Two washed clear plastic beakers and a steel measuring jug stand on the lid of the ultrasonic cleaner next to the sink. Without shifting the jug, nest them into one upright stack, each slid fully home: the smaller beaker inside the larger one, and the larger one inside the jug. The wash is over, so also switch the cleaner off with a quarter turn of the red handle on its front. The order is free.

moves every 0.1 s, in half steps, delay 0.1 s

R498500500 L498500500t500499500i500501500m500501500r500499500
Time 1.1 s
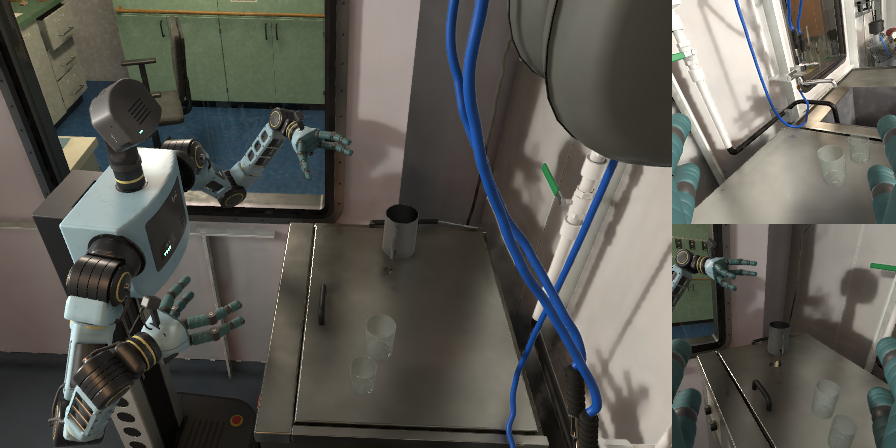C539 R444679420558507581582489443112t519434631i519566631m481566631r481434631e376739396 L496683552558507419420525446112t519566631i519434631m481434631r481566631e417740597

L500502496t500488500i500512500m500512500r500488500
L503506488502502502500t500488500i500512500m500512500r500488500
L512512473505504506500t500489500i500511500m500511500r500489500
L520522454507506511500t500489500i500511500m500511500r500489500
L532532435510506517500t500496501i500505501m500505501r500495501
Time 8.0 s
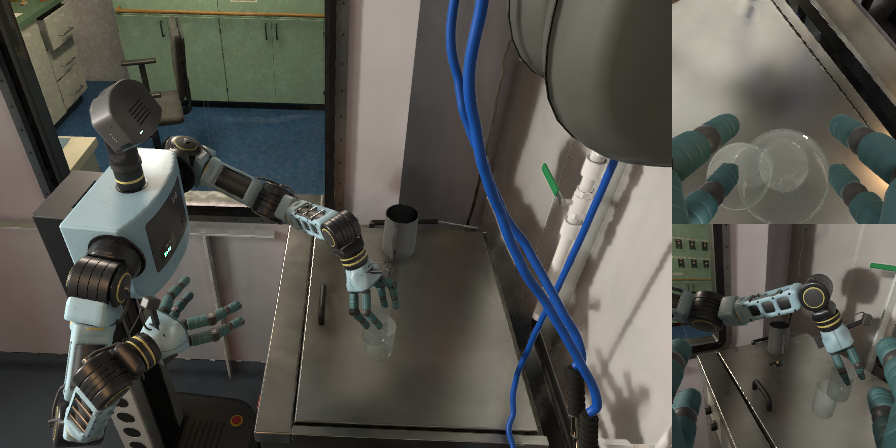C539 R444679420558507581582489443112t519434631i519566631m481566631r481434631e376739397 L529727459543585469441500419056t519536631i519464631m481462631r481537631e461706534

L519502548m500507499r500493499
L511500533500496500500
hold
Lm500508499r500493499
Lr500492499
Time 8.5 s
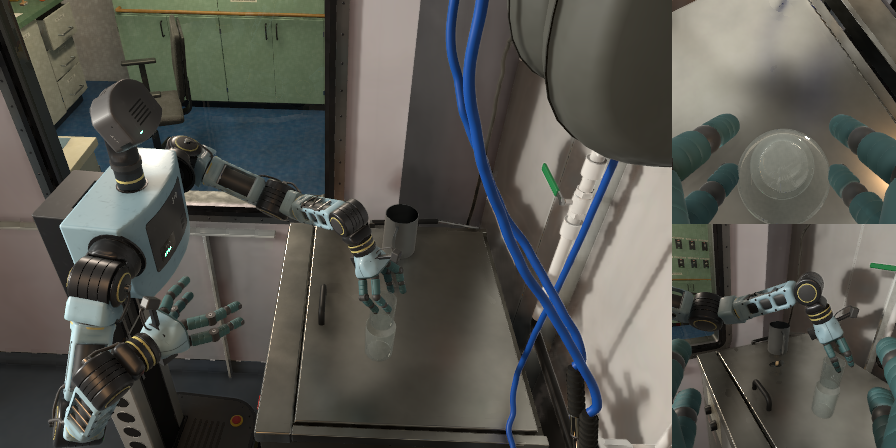C539 R444679420558507581582489443112t519434631i519566631m481566631r481434631e376739397 L533727470545585471445500416056t519536631i519464631m481463631r481537631e462708540

hold
Lm500508499
Lm500509499
L498506502502500502500r500491499
L498514502502500504500
L498524502
L498532502
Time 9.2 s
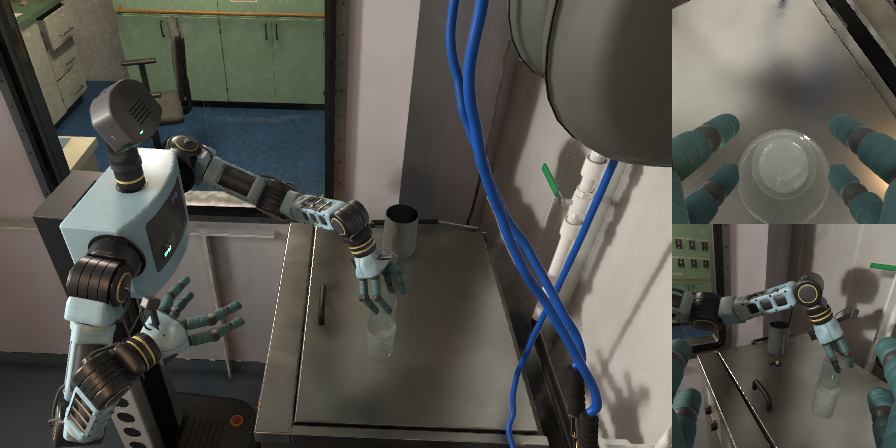C539 R444679420558507581582489443112t519434631i519566631m481566631r481434631e376739397 L533728470544585472446500416056t519536631i519464631m481463631r481537631e462708540

L498540502500500502500m500510499r500490499
L498548504
L498556502
L496562502r500489499e492522505
L496556502m500511499
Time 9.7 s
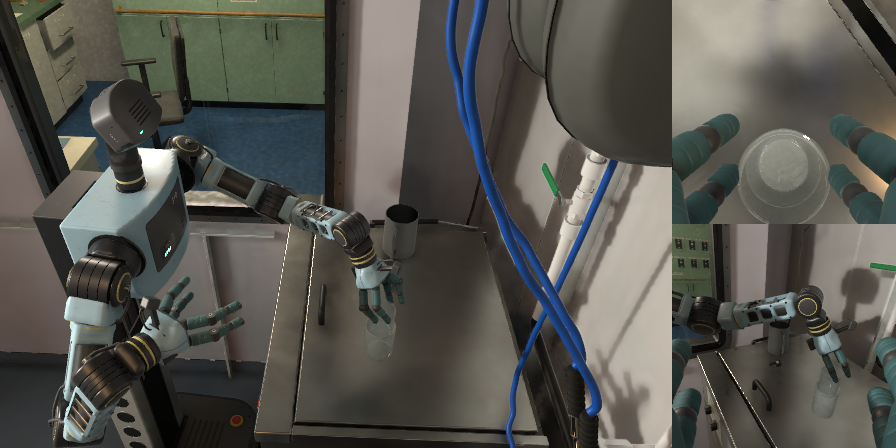C539 R444679420558507581582489443112t519434631i519566631m481566631r481434631e376739397 L533738470542586472445500416056t519536631i519464631m481463631r481537631e460712540

L496548504t500506500i500493500m500504500r500495500
L498534504t500507500m500502500r500498500
L498524504i500494500m500501500r500499500
Lm500501500r500499500
L496504502m500499500r500500501
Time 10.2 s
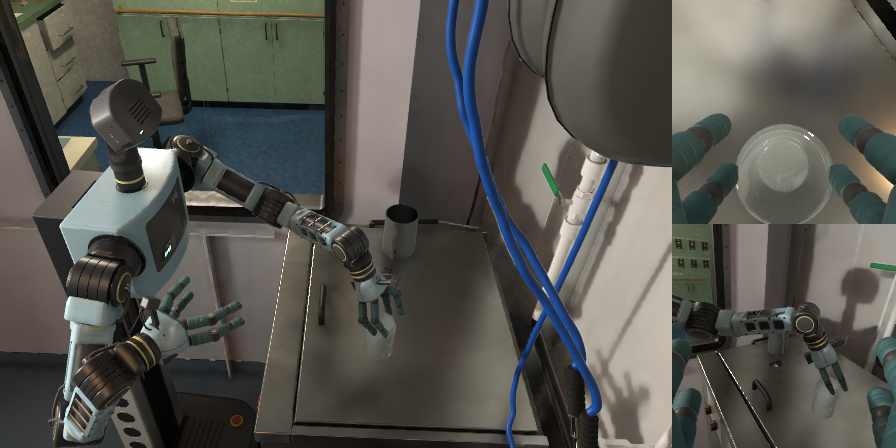C539 R444679420558507581582489443112t519434631i519566631m481566631r481434631e376739397 L533748470542586472446500416067t519542631i519459631m481462631r481538631e459715541

Li500499500r500501500
Lm500498500r500502500
Lm500497500r500503500
Lm500497500r500503500
Lm500497500r500503500
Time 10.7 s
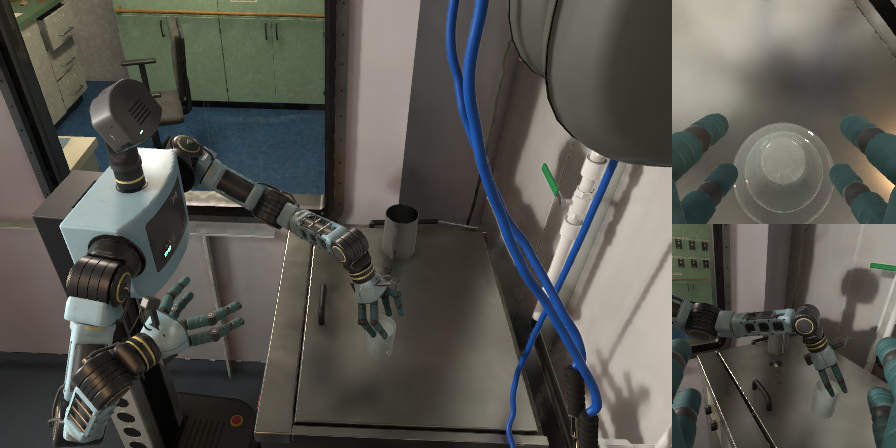C539 R444679420558507581582489443112t519434631i519566631m481566631r481434631e376739397 L533748470543586472446500416069t519543631i519457631m481460631r481540631e459716541

hold
hold
L498492502t500488500i500512500m500512500r500489500
L498484504m500512500
L503476514500500496500t500489500i500512500m500511500r500489500
L508472523497500494500t500488500i500512500m500512500r500488500
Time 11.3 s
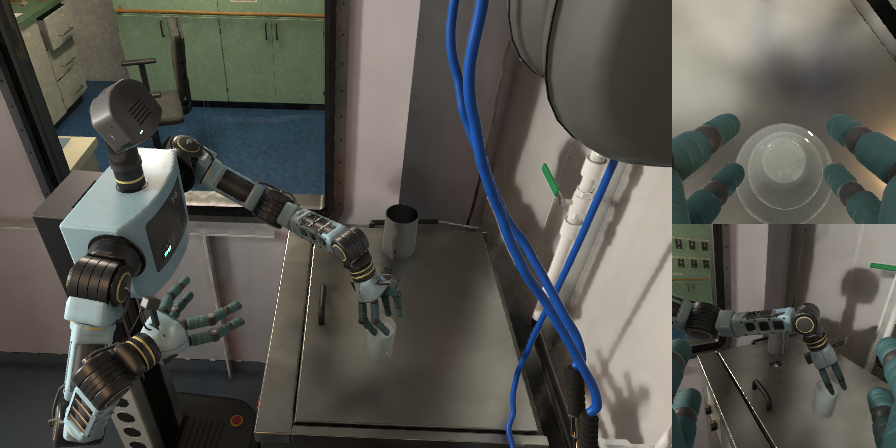C539 R444679420558507581582489443112t519434631i519566631m481566631r481434631e376739397 L533747470543586472445500416050t519532631i519466631m481467631r481534632e459715541

L515478535495498490500t500488500i500512500m500512500r500488500
L518486541493498491500t500488500i500513500m500513500r500487500
L515494537493500491500t500497499i500505499m500505499r500495499
L511498529495500494500t500492497i500512496m500512496r500487496
L505498516498500496500t500497499i500504499m500504499r500495499
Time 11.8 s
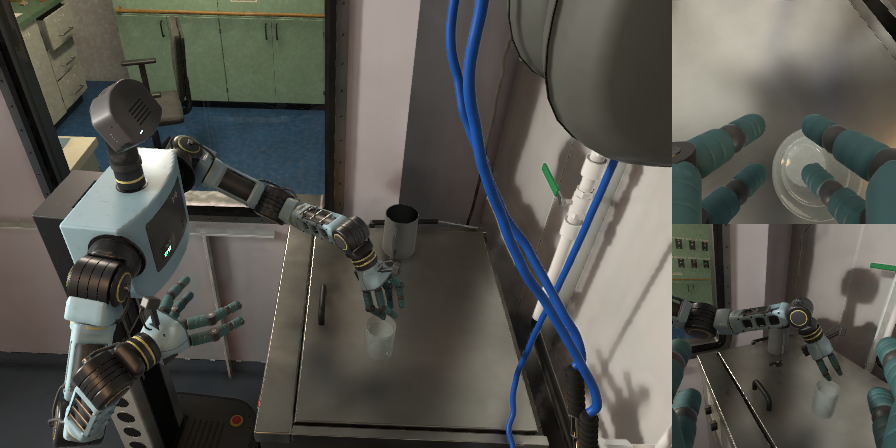C539 R444679420558507581582489443112t519434631i519566631m481566631r481434631e376739397 L537744476548582469446500416022t519519631i519481631m481481631r481520631e459717547

Lt500492498i500511497m500511497r500489497
Lt500503501i500497501m500497501r500502501
Lt500497500i500505499m500505499r500494499
Lt500503502i500496502m500496502r500505502
L498502504i500497502
L498510502
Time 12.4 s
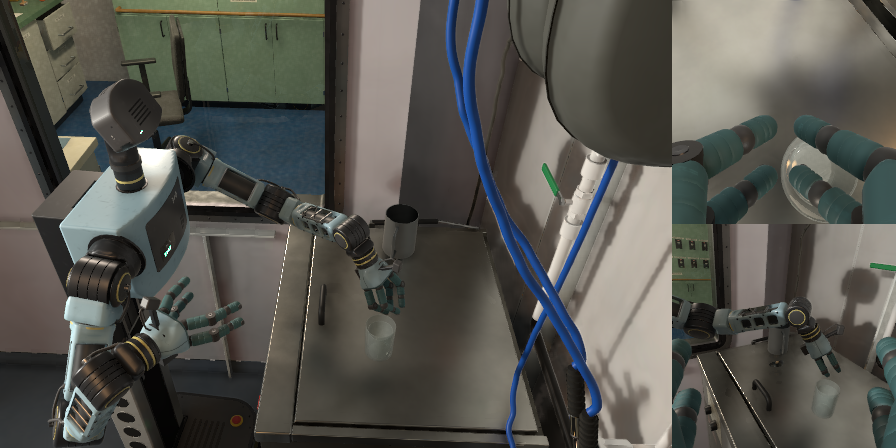C539 R444679420558507581582490443112t519434631i519566631m481566631r481434631e376739397 L538744477549582469446500416010t519514630i519488629m481488629r481511630e459718548

L500518502
L500528500r500501500
L500534502t500495500i500505500m500504500r500495500
L498534502
L498528504t500494500i500505500m500505500r500495500
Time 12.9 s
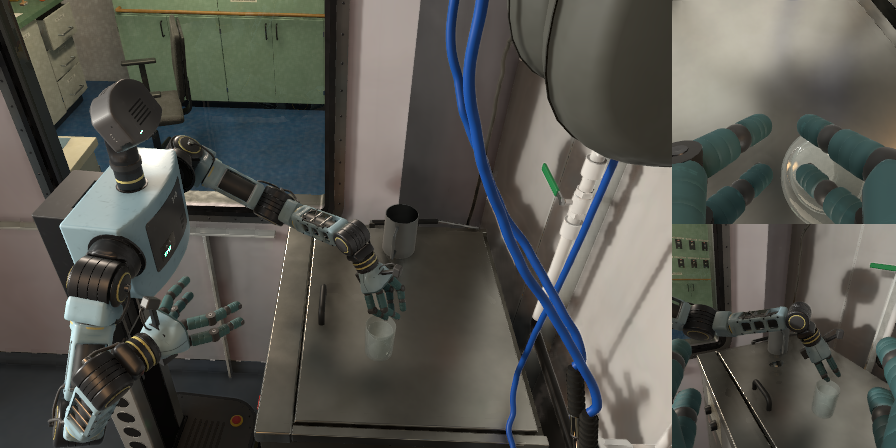C539 R444679420558507581582489443112t519434631i519566631m481566631r481434631e376739397 L538748477549582469446500416014t519515631i519485631m481485631r481515631e458719548

L498516502t500494500i500505500m500505500r500495500
Lt500494500i500505500m500505500r500495500
Lt500495500i500505500m500505500r500495500
Li500504500m500502500r500499500
Lt500493496i500511495m500510495r500489495
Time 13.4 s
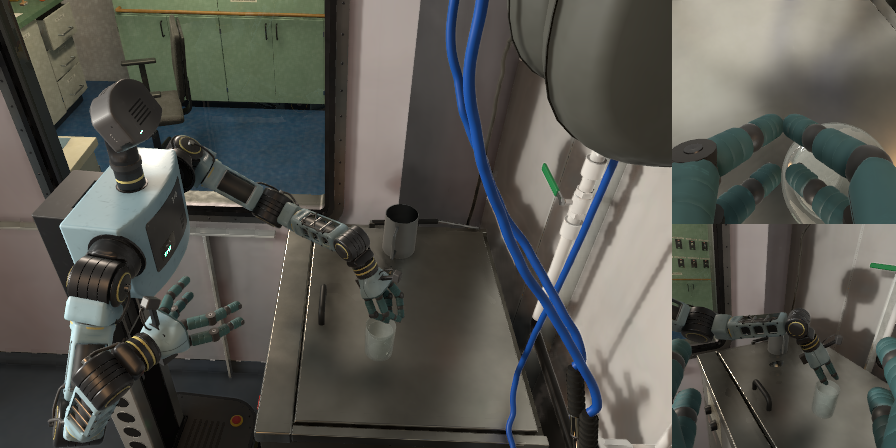C539 R444679420558507581582489443112t519434631i519566631m481566631r481434631e376739397 L538752477549582469446500416000t519506632i519492632m481492631r481508632e458721548

L498498504t500497497i500505497m500505497r500495497
L498486504t500497498m500504498
L498470504500498500500r500496498
L497454506500496500500t500497499e511482505
L497444510500494500500t500498499i500504498
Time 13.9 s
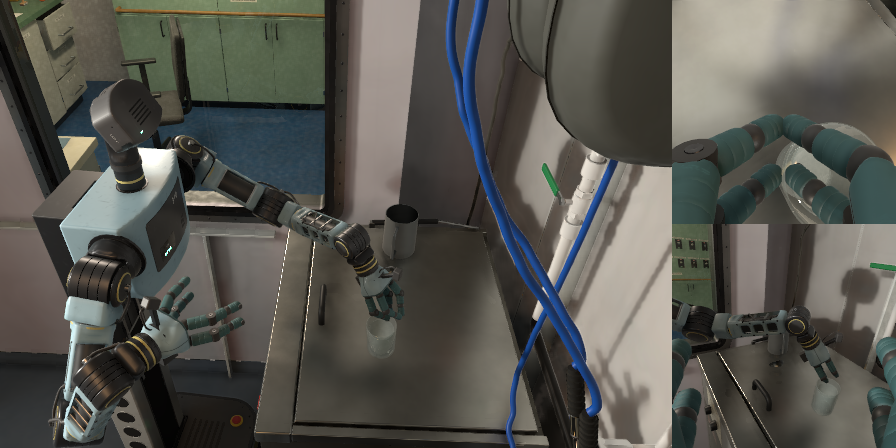C539 R444679420558507581582490443112t519434631i519566631m481566631r481434631e376739397 L538749478549582469447500416000t519506631i519493631m481492631r481508631e458720548

L500426520500492500500
L501406530500488500500
L504394548500484500500
L504392566500480500500i500503498
L508398584500476500500
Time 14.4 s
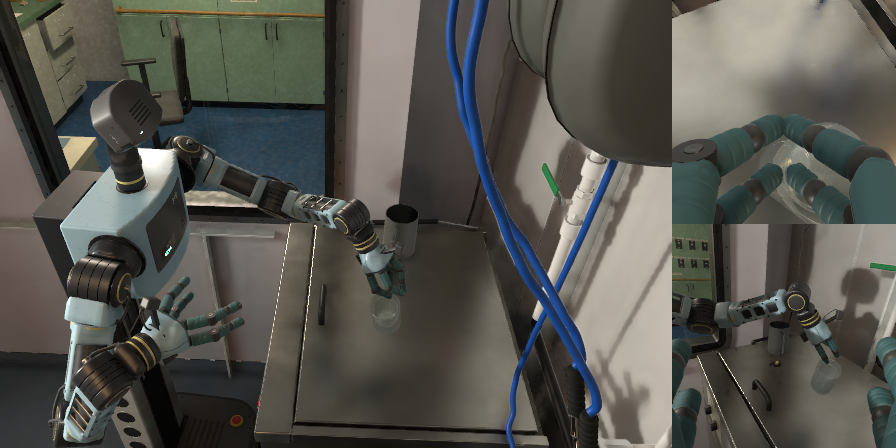C539 R444679420558507581582490443112t519434631i519566631m481566631r481434631e376740396 L539732483551581473453500411000t519506631i519493631m481492631r481509631e461715550

L509408598500476500500e514468543
L510424612500474500500e511472551
L511436619500474500500
L512448625500474500500
L512456629500474500500
